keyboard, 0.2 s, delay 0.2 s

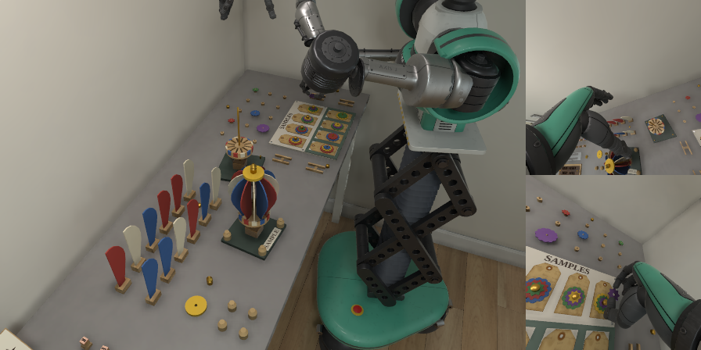R 192 901 1429, -2 100 -3, -79 0 61, 10, tips 17 29 107, 18 63 108, 7 45 63, -10 42 56, -22 42 51. L -32 433 1072, 0 100 0, 99 0 -11, 96, tips 15 12 123, 21 -106 124, 4 -106 125, -13 -107 122, -28 -104 102. Base. Camera 975, 0 68 74, 100 0 0

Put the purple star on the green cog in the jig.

R> d42 f11 s13 x10
